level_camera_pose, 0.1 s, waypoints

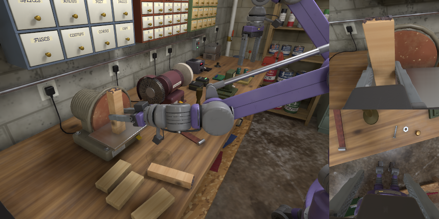R 351 211 808, 0 100 0, 81 0 59, 80. L -160 334 565, -84 25 48, 50 0 87, 39. Camera 543, 0 49 87, 100 -1 0
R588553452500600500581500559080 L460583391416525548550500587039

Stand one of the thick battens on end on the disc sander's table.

L460584391416526548550500587070
